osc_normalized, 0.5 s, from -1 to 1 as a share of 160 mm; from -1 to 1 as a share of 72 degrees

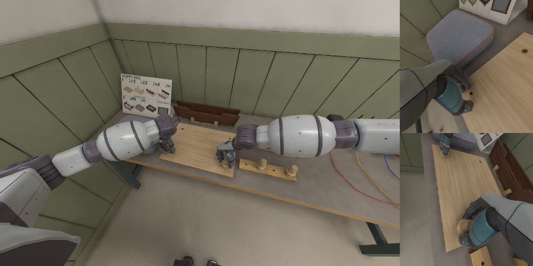R 524 -108 873, -23 -19 -95, 75 59 -30, 41, tips 21 30 154, 34 94 155, 9 89 155. L 578 231 866, -9 -29 -95, -31 -90 30, 32, tips 21 -32 153, 34 -83 155, 9 -85 155. Base. Head 5 47. Camera 132 7 1529, 67 6 -74, 9 -100 0

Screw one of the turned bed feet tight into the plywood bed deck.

[0.000, -0.002, -0.002, 0.000, -0.002, 0.052, 0.62, 0.022, 0.192, -0.069, -0.010, -0.129, -0.027, -0.008, -0.115, -0.046, -0.002, 0.000, 0.001, -0.003, -0.001, 0.055, 0.61, 0.004, -0.038, -0.008, -0.003, 0.024, -0.005, 0.000, 0.029, -0.008, 0.000, 0.000, 0.000, 0.000, 0.000]
